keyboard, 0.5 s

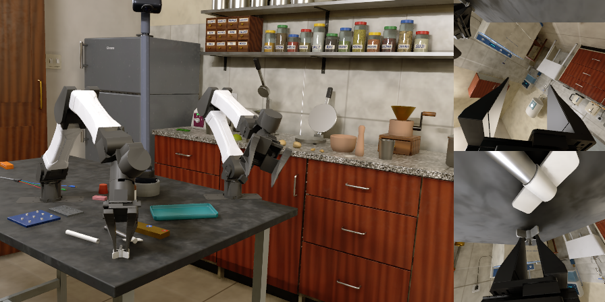R -223 396 962, 11 81 -57, 98 0 18, 21. L 107 282 1245, -3 32 -95, 94 34 9, 75. Camera 412, 1 16 99, 100 -4 0

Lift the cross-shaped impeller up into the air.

R> d6 r51 w14 i4 e1 l4 x5 L> a55 r38 s22 k8 e6 j10 x7
